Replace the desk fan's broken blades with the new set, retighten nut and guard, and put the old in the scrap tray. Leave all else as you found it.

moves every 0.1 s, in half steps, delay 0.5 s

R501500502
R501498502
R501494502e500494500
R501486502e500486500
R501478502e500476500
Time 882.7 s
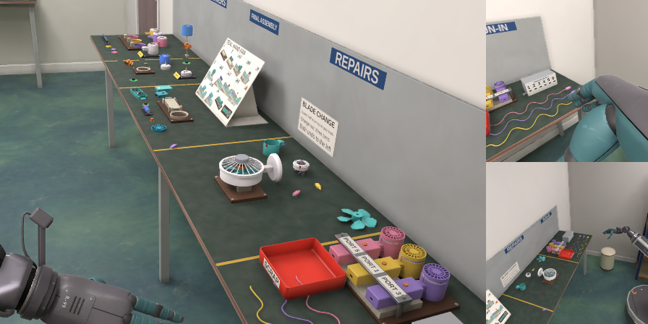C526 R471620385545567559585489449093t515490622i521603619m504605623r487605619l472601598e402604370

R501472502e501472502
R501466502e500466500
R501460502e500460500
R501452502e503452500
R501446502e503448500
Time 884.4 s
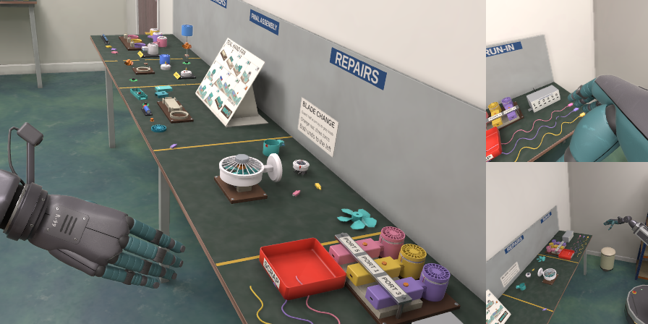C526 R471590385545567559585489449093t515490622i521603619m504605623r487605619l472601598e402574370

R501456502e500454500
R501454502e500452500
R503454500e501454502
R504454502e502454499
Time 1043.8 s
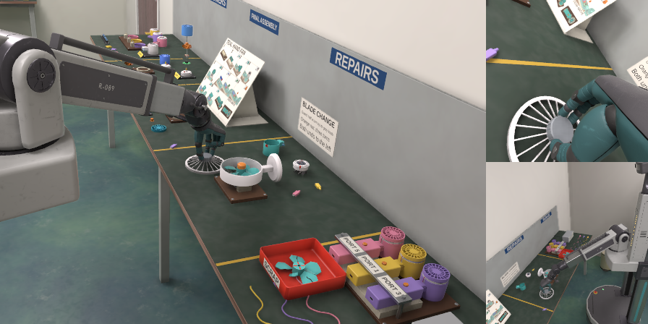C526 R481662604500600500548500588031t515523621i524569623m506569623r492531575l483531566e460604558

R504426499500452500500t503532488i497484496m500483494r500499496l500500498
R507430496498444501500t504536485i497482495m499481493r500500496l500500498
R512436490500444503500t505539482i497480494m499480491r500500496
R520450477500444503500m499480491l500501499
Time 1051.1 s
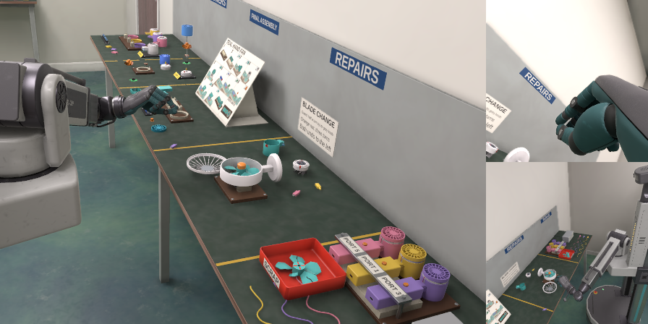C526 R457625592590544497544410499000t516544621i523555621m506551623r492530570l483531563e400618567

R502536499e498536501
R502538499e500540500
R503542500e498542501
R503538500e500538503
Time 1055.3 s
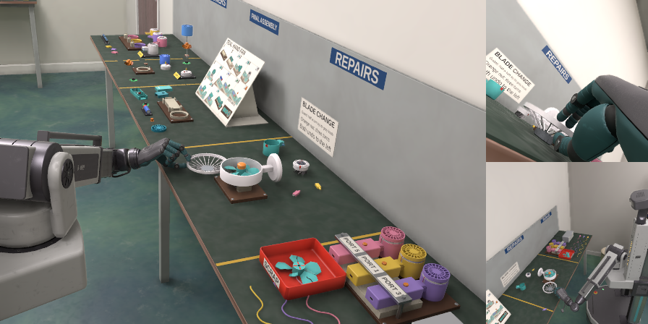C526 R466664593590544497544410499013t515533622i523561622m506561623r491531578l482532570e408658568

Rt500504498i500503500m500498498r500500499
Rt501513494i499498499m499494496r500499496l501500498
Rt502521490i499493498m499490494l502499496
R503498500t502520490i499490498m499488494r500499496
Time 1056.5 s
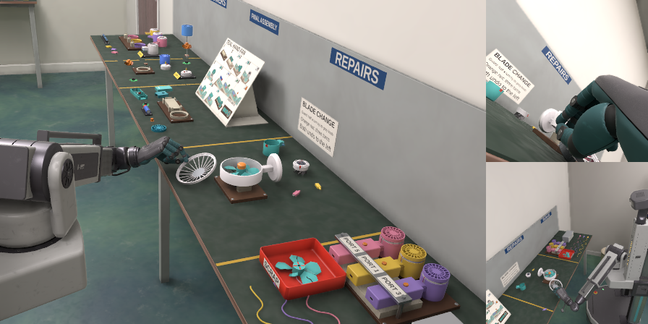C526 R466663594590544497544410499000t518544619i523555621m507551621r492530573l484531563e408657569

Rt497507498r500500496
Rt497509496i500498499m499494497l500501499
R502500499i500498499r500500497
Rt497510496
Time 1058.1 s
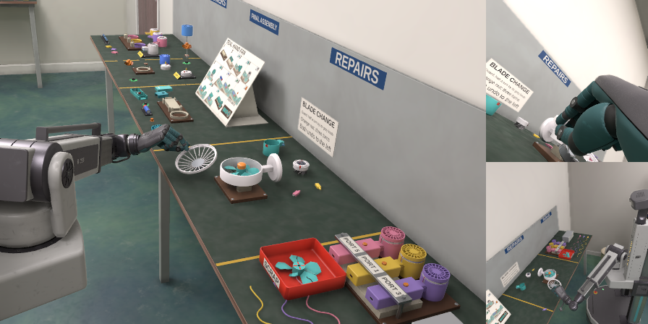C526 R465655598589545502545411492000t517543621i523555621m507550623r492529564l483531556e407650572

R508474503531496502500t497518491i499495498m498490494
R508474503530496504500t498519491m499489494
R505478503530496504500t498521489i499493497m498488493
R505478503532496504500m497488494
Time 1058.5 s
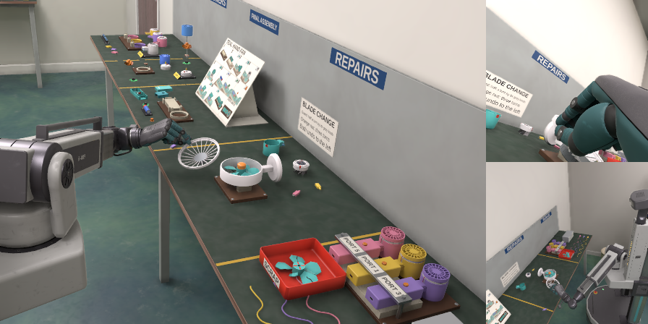C526 R467650600588546512548415479000t517543622i523553621m507549623r492529564l483531556e408645573

R507478502532496504500t498521489m499487493
R507480502532496504500
R506482500531496502500
R507482499530498504500t497519491i499495499m499489494
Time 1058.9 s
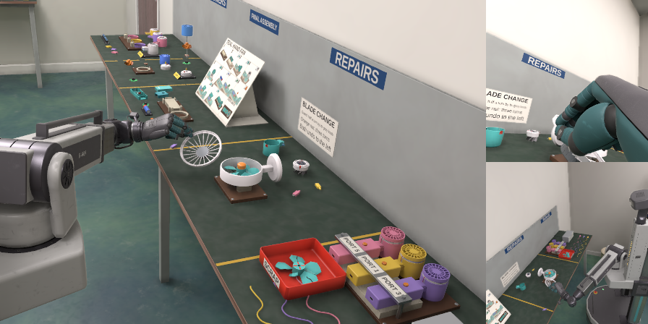C526 R468644601586544525550423461000t517543622i523553621m507549623r492529564l483531556e409640573

R507482499531498505500t496517492i499496499m499490495
R506484498532498504500t495510496i499499500m500493497
R506486498532498504500t495513494i499498500
R506488498530498504500t495515493i499498499
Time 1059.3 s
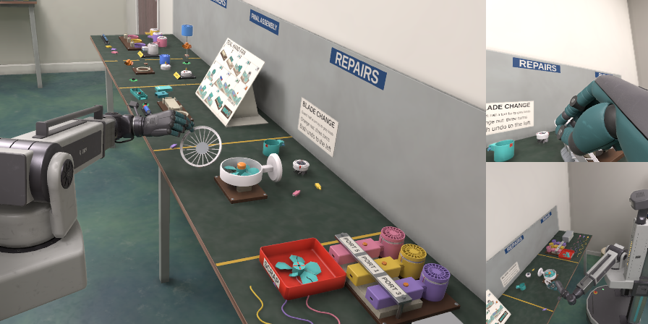C526 R469640602584539538554436445000t517544621i523553620m506549623r492529564l483531556e410636572

R505488496530500504500t495516492i500497499
R505490496532500504500t496517492i499496499m498492496
R505492496532500504500t496517491
R503494495531500505500t496518491m497491495
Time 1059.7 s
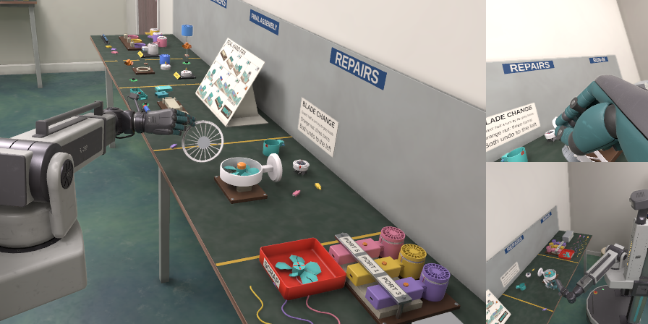C526 R469636602582531547557452433000t517542622i523553621m508549623r492529564l483531556e411632571

R503496495531500505500i499495498
R502498493532500504500m498490495
R502500493532500504500t498519491i500495498m501487493
R502502493531500505500t497515493i500496499m502488493
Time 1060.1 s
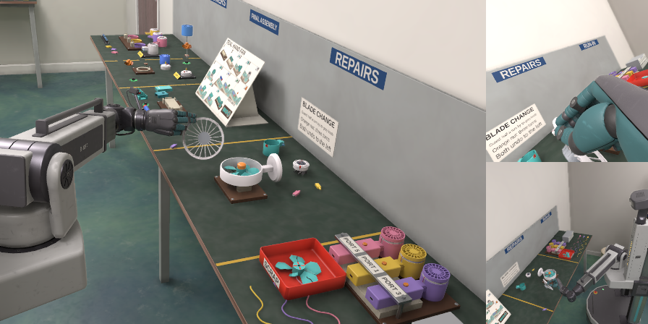C526 R470633602581521554558472424000t517543622i523553621m508549623r492529564l483531556e411630571

R502504493531502505500t497509496i500499500m502492496
R501504492530502504500m501493496
R499506490530502504500m500493497
R499510490531502505500t496511495
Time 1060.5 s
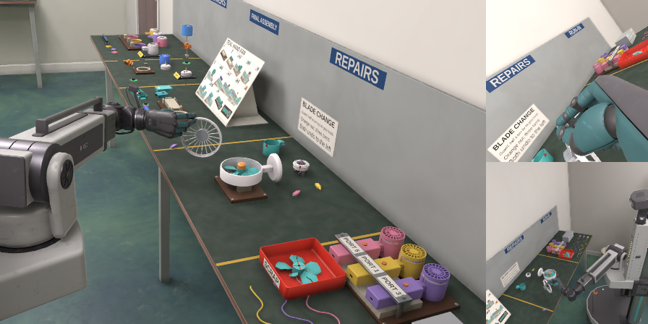C526 R470632601581510558559493419000t515544621i522553620m502548623r492529564l483531556e411629570

R499512490532502504500
R499512490532502504500
R499514490531502505500t496512495
R499516490531504505500t496513494i500498499
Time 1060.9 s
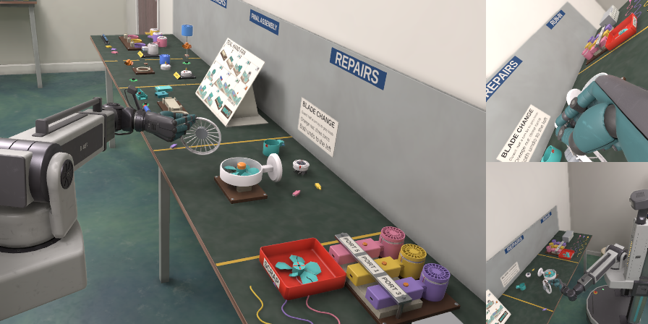C526 R470632599581499558558513420000t516543622i523553621m506549623r492529564l483531556e411629569

R498516489531504505500m500492495
R497518490531502505500i500497499
R497520490532504507500t495514493
R497522490531504505500i499497499m498492496
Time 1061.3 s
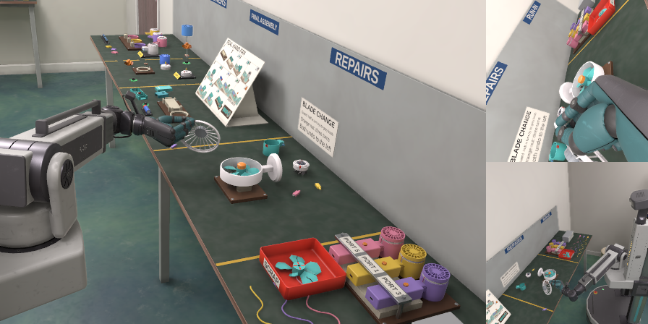C526 R469634597582488556556534425000t516543622i523553621m505549624r492529564l483531556e410630567

R495522488530504504500t495515493
R495522488528504505500i499497499
R497522490522504505500t496515493m500490495
R497520490518502503500i499496499m500488494
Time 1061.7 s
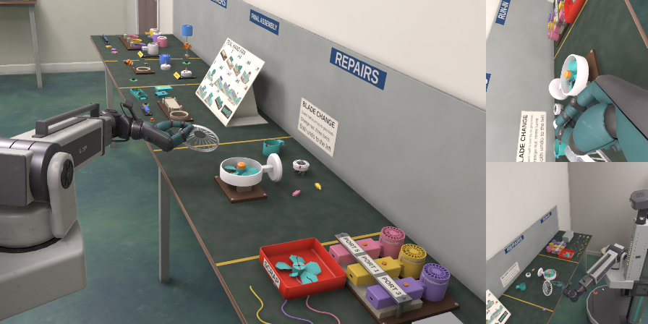C526 R468638595584478549553554434000t516543622i523553621m507549623r492529564l483531556e410632566

R498516491514502504500t496515493
R498514491510502502500t496516492m499490495
Rt495518491i499496498
R502502499501500502500m497492496
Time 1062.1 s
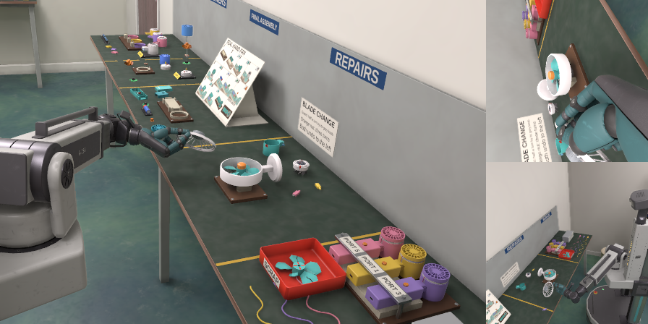C526 R467642592587471541548569446000t515544622i523553621m505549623r492529564l483531556e408635565

hold
Rm498491495
Rt497518491m500488493
R502500499503500500500
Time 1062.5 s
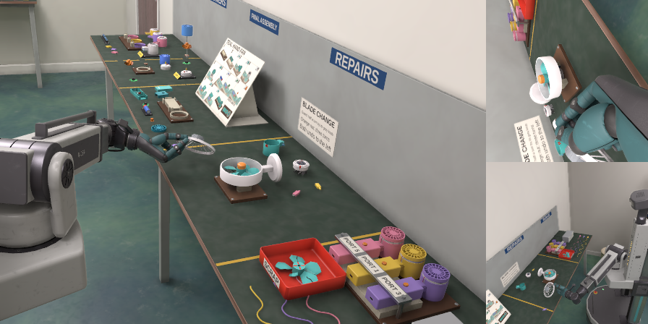C526 R466646590588469537547574452000t516543622i522552620m508549623r492529564l483531556e407637564

R500500497507500499500i499495499m498489494
R499502498513500500500t496519490m499488493
R497502497517500501500i499494498m500486492
R493502495520500502500t504520490m502488494
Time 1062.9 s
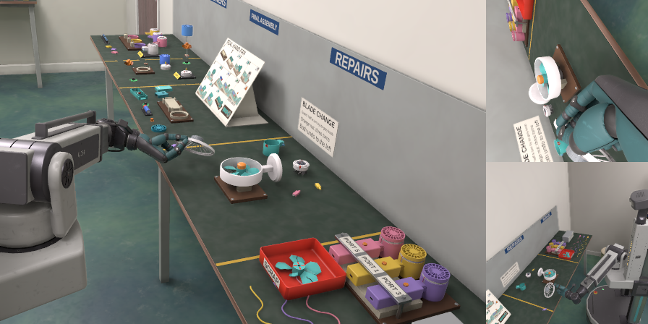C526 R466646590588469537546574452000t515544622i522553620m507550624r492529564l483531556e407637564

R492502494523500502500
R490504495523500502500
R489506493523500502500m498488493
R488506492523500502500t501521489m498487493
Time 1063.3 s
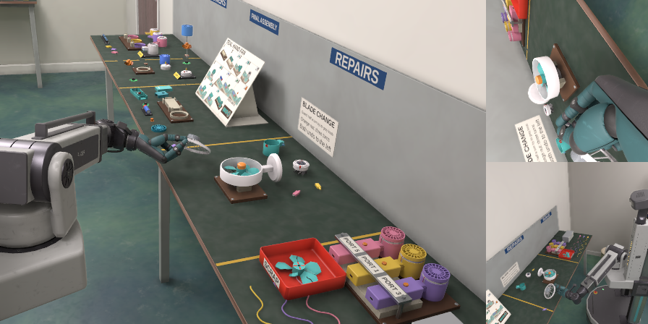C526 R465646590588467535546578457000t515545621i522553621m503549623r492529564l483531556e407637563

R489506491524500503500i499493498
R489508491524502503500t500522488i499492497
R488508492523502502500
R488508495523502502500
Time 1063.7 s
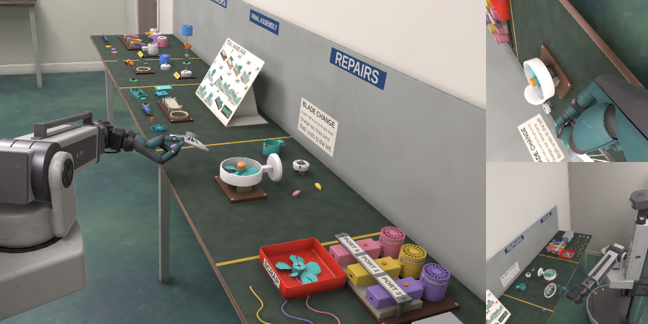C526 R463647588588462529545584470000t517545622i523553621m506549624r492529564l483531556e405638562

R488510492525504502500
R488512492525504502500
R488512492523504502500
R488512492520504502500
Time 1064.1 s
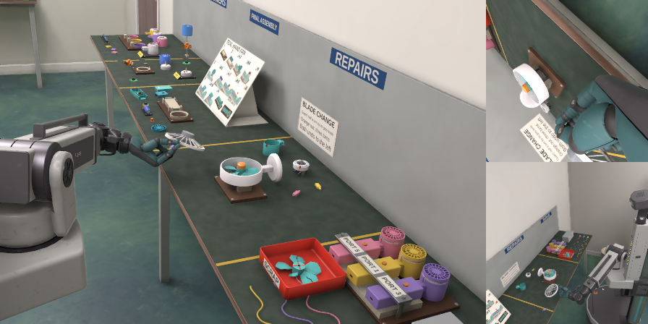C526 R460648586589460521544589486000t518544622i523553621m507548624r492529564l483531556e403638559

R489512493520504502500
R489514493521506500500
R489516493517510498500
R489516493516512497500
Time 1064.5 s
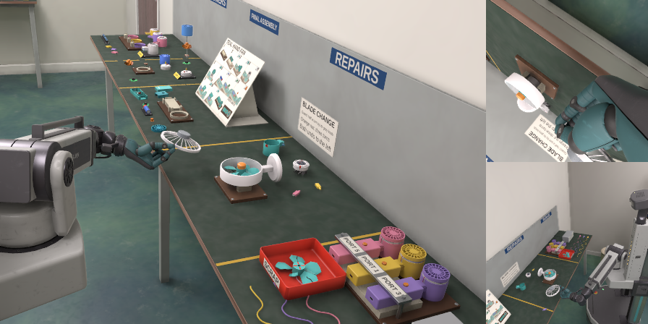C526 R456651584590458511542591501000t518544622i523553621m507548624r492529564l483531556e400640558

R490518495517514496500
R490518495513516494500
R490520495510516494500
R490520495508516493500
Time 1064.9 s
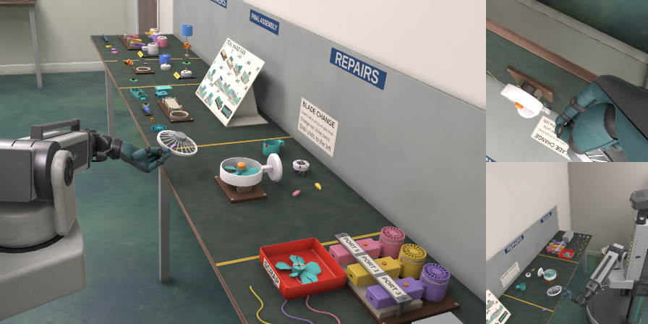C526 R453654582590457501543590513000t518544622i523553621m507548624r492529564l483531556e398642558

R493520495505514493500
R493522495503514492500
R495524497503514492500
R496522498505512493500
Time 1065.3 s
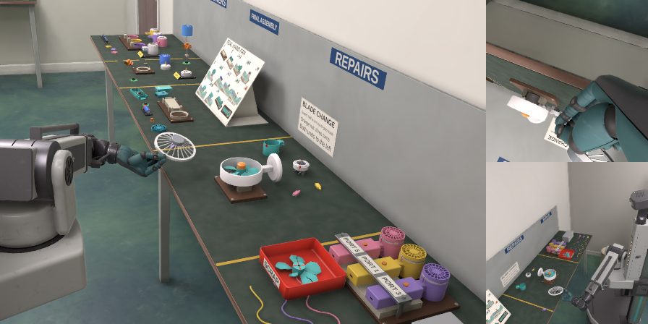C526 R451657580588454486548586517000t518544622i523553621m507548624r492529564l483531556e396647562

R499518498503510495500
R502512499502508496500
R503508500503506497500
R503504500
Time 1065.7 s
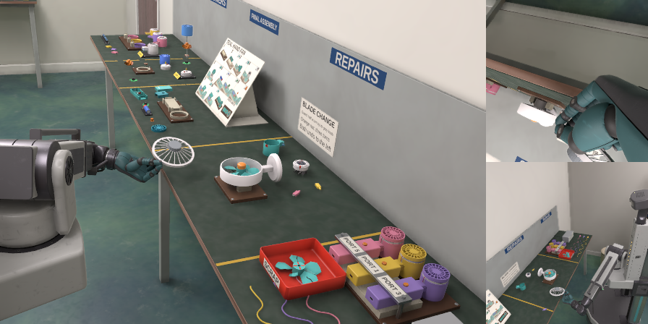C526 R448662579583450475555582515000t518544622i523553621m507548624r492529564l483531556e394654567

hold
hold
hold
R503502500t500519490i498495498m498489493
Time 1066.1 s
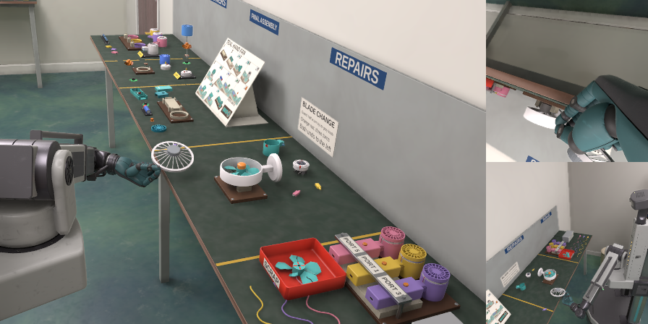C526 R447666579579447468559580513000t518544622i523553621m507548624r492529564l483531556e394659571

R506506500498502501500t500516492i499496498m498490494
R508508501t499514493i499497499m499491495
R510508499498502501500t499513494m499492496
R508510501497502500500t498512494i499497499m498493496
R506510500496504501500t498512495
R506512500t498511495i499498499
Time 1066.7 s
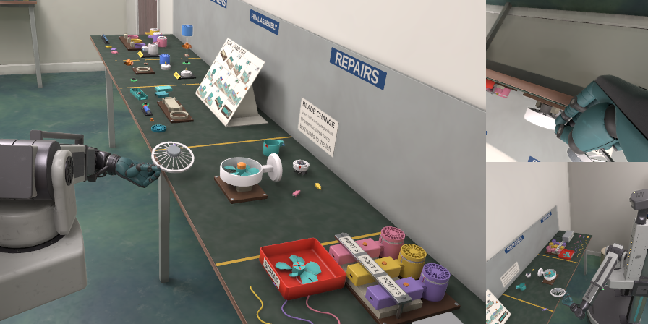C526 R448666579578447467559580513000t518545622i523553621m507548623r492529564l483531556e394660572

R504512499498502501500m499493497
R503510500498502501500
R503510500497502503500t499510496
R503510500497502503500
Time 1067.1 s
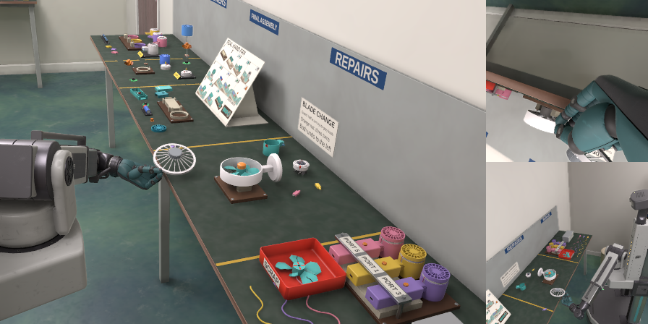C526 R449668579578447467559580511000t518544622i523554621m507549623r492529564l483531556e396662573

R503510500498502501500
R503508500m500494497
R502506499500502500500
hold
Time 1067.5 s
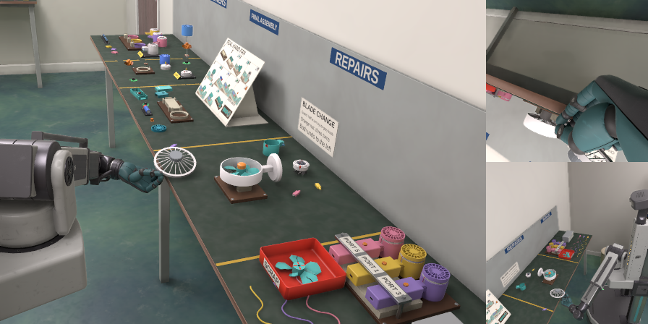C526 R449670579578447466559581508000t518544622i523555621m506548623r492529564l483531556e396664574

hold
Ri500498500
R503502500t498507496i500499500m499497497r500500501l500500502
R500506500t498498499i500503501m500505499r499501505l500500505
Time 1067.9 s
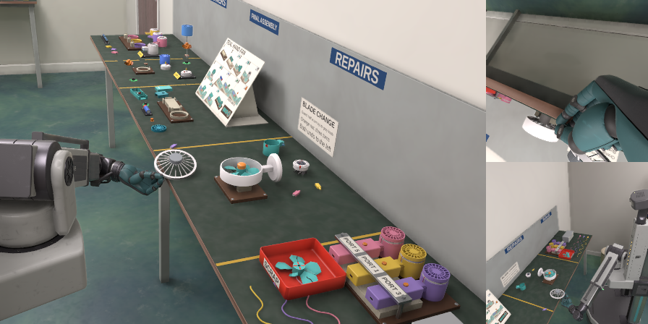C526 R450673579578447466558581506000t518544622i523555621m506548623r492529564l483531556e397666575

R500508500t497491500i501506502m501514501r499502512l500500510
R500508500t497490500i501506501m500513500
R497508500t498491501
R496508498t499496500r500501503l500501502
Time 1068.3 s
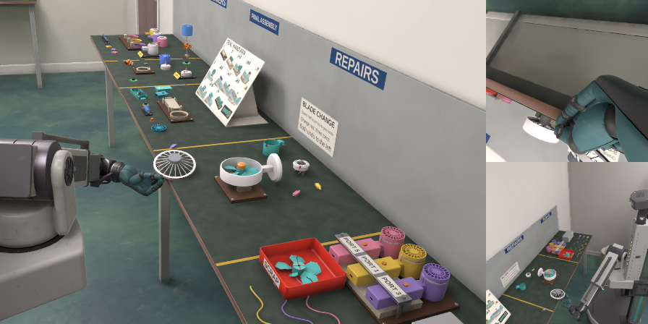C526 R449673579577447466558581505000t518544622i523555621m506548623r492529564l483531556e397666575

R494508500t500499500m500501500r500501502l500501502
R492506499l500501505
R487504498m500499500r500500501l500501504
R482502497
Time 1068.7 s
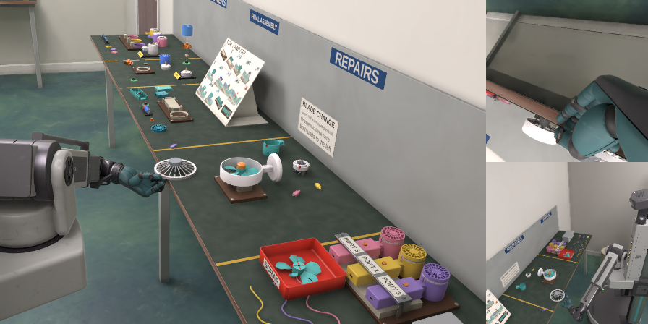C526 R449674579577447466558581505007t516537622i524560622m507559624r491530574l482531565e396667575

R477500498
R473498499
R470496499
R470492499
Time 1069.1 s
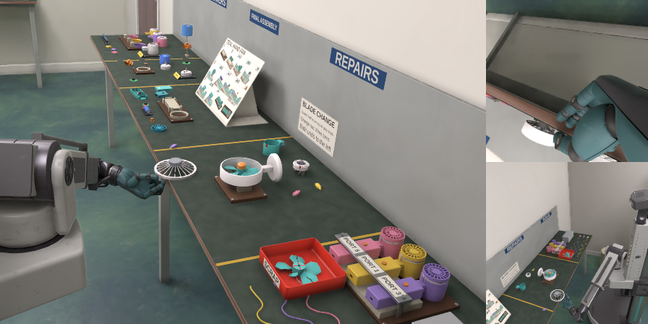C526 R447676579577447466558581505013t515534622i524561623m506562623r491532577l482532568e395669575

R473492499
R483494499
hold
hold
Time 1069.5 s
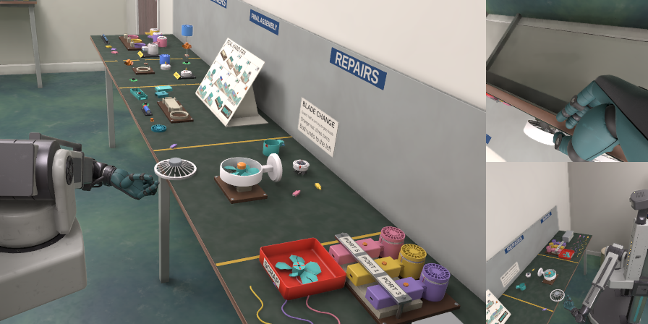C526 R442676578577447466558581506013t515533622i524561623m506561623r491532579l482532570e390669575

hold
R503498500
R503490500
R502478499e500478500
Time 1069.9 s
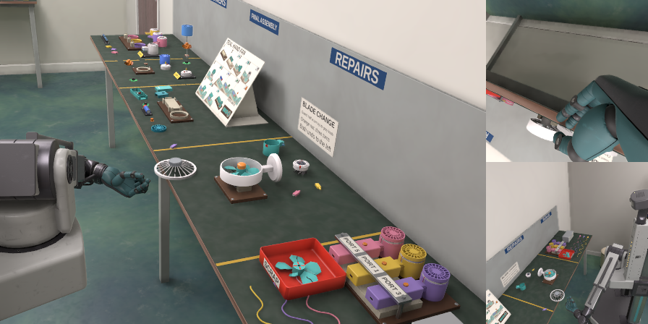C526 R436675578578447466558581506013t515533622i524561623m506561623r491532579l482532570e386668575

R502468499e500466500
R503460500e500458500
R503452500e500452500
R503442500e499444498
R502442499e499444498
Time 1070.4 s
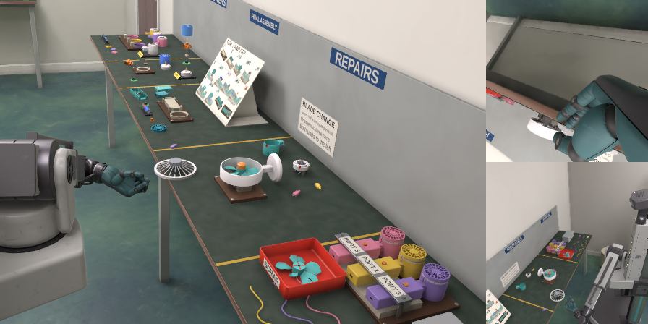C526 R436674578577447466558581505013t515533622i524561623m506561623r491532579l482532570e386667575

R502450499e500452500
R503464500e498464501
R503464500e498464501
R503458500e498458501
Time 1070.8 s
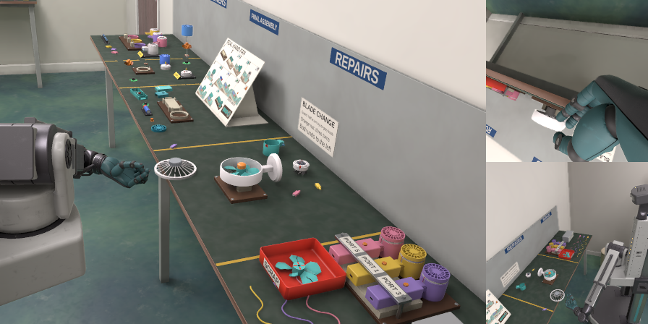C526 R436665578577447466558581505013t515533622i524561623m506561623r491532579l482532570e386658575

R503454500e498454501
R503454500e498454501
R502454499e498454501
R502462499e497462500
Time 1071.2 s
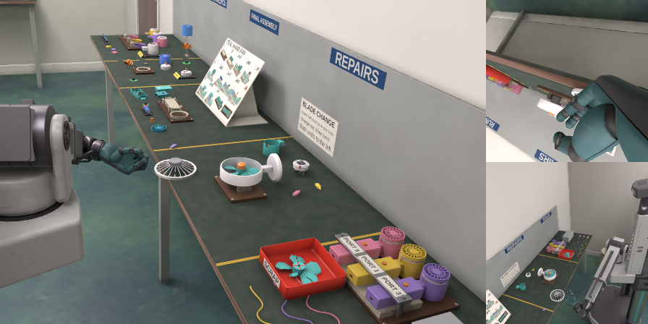C526 R436654578577447466558581505013t515533622i524561623m506561623r491532579l482532570e386647575

R503462500e498462501
R503456500e498456501
R503456500e498456501
R503456500e498456501
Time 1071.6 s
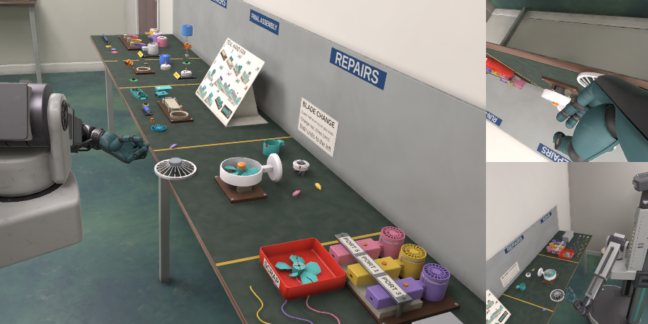C526 R436644578577447466558581505013t515533622i524561623m506561623r491532579l482532570e386638575

R503458500e498458501
R502466499e498464501
R502478499
R503490500e498490501
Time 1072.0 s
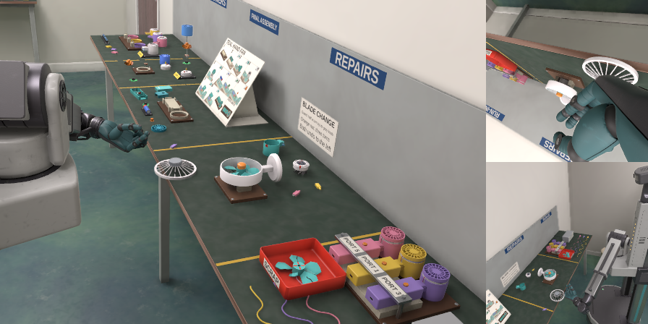C526 R436635578577447466558581505013t515533622i524561623m506561623r491532579l482532570e386628575

hold
hold
hold
hold
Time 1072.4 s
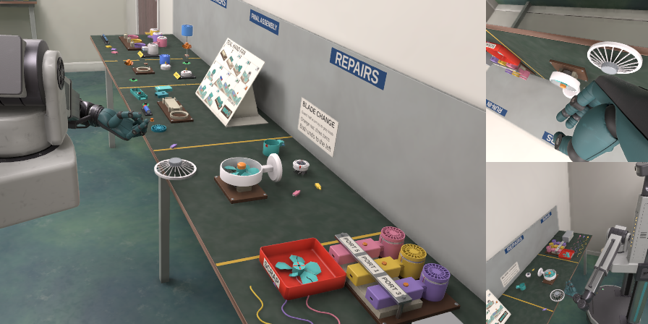C526 R436627578577447466558581505013t515533622i524561623m506561623r491532579l482532570e386619575

hold
R507500502500498503500
R517502504497494505500
R529504506492488509500
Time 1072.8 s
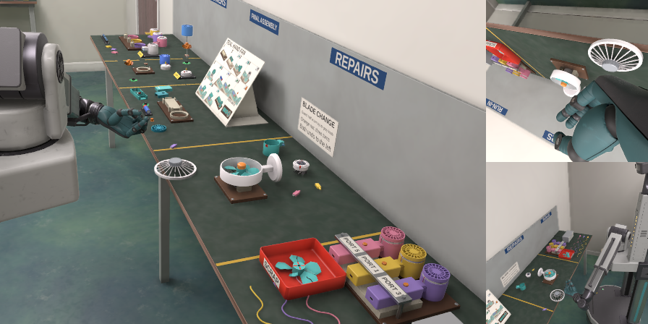C526 R436626578577447466558581505013t515533622i524561623m506561623r491532579l482532570e386618575

R542508509490482513500
R552510511487478516500
R561510513483472520500
R567510514477466525500
R567510514474460528500
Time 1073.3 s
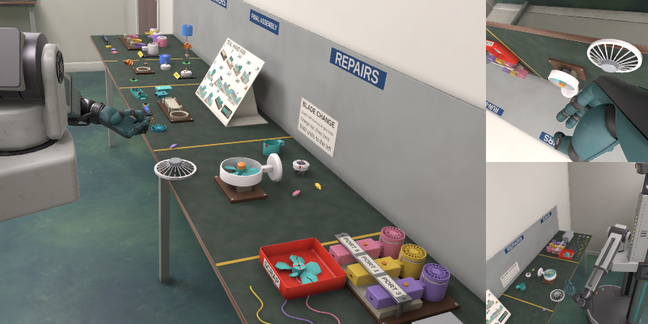C526 R438626579580448469556583506013t515533622i524561623m506561623r491532579l482532570e386618574

R566508512474454528500
R561504513474448525500
R551496517472440519500
R535484531466428506500
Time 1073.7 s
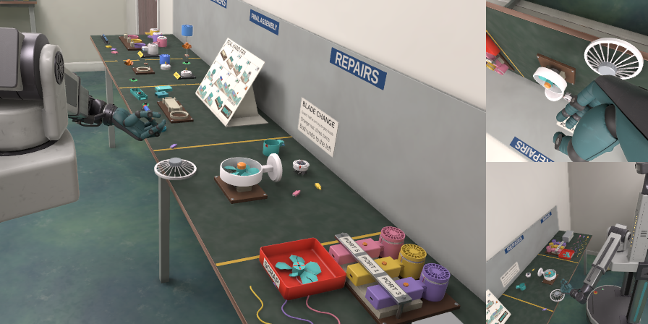C526 R450628582590457490544590505013t515533622i524561623m506561623r491532579l482532570e394615568

R511472556456412482500
R482468581441398453500
R452480591433392428500
R428502585430390412500
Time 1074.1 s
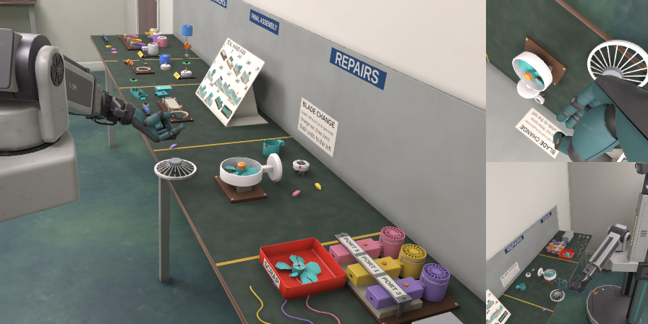C526 R464631587592475530526597499013t515534622i524561623m506561623r491532579l482532570e406607556

R414528566429392405500
R410550540431394404500
R422560514435396403500
R449556493439400405500
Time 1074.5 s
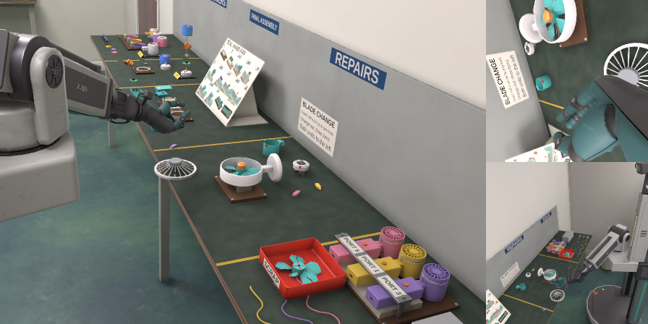C526 R461625603547484587552585488013t515533622i524561623m506561623r491532579l482532570e416601543

R486544480445408408500
R522530470450416414500
R547520460452426423500
R565514452454438434500
